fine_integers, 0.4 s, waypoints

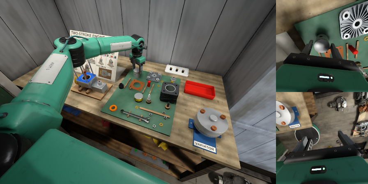R 398 -424 253, 0 0 -100, 0 -100 0, 110. L 756 287 62, 0 0 -100, -45 -89 0, 62. Base. Head 22 46. Camera 130 29 548, 64 26 -73, 37 -93 0
39769,-42350,25341,-31401,7,25,11000,75591,28708,6155,30569,-7238,5,6241,0,0,0,3809,8099

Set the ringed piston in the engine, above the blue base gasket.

39726,-42324,25359,-31408,6,7,11000,75594,28779,5857,30565,-7214,60,5641,-7,-15,-4,3635,8099
